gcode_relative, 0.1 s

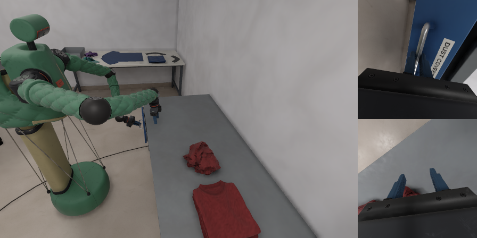R 771 -206 1031, 10 0 -99, 29 96 3, 59. L 642 220 674, 87 1 -48, 48 1 87, 12. Base. Camera 661 -1279 1814, 20 79 -58, 98 -21 5

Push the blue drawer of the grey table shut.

T2 G91 G1 X5.8 Y0.3 Z0.0 A0.0 B0.0 C0.0 S0.0
